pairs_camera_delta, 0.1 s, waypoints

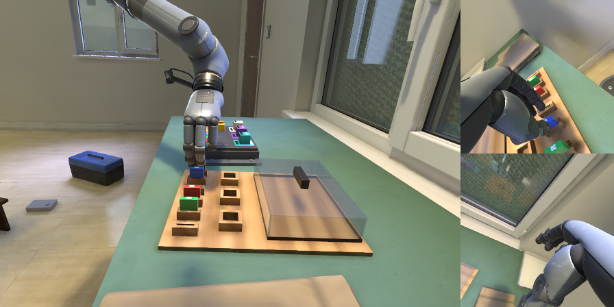R 78 -381 125, -5 93 36, 99 9 -11, 96, tips 17 -13 122, 29 106 124, 6 107 125, -18 107 121. L -68 7 531, -5 96 27, -3 -27 96, 16, tips 17 -30 124, 25 -63 124, 6 -63 124, -13 -40 67. Camera 1054, 5 -93 -36

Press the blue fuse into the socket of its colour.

R: position x=+0 y=+0 z=+0 | L: position x=+0 y=+2 z=+2 rotation rx=+0.0 ry=+0.0 rz=-0.1 grip=-1 thumb thumb_x=+0 thumb_y=+0 thumb_z=+0 index index_x=+0 index_y=+0 index_z=+0 middle middle_x=+0 middle_y=+0 middle_z=+0 ring ring_x=+0 ring_y=+0 ring_z=-1
